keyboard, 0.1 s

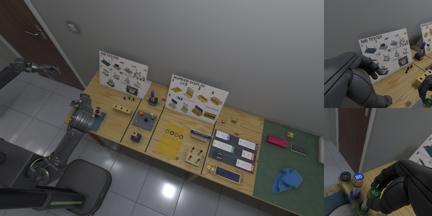R -578 1192 634, -39 92 -4, -15 -3 99, 18, tips 12 22 105, 20 52 105, 5 53 106, -8 35 50, -18 34 45. L -712 1032 748, 52 76 -38, -58 0 -81, 41, tips 13 -13 105, 20 -66 106, 5 -66 105, -9 -34 55, -18 -32 50. Base. Camera 1382, 0 90 44, 100 0 0

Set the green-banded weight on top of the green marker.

R> a1 f2 x15
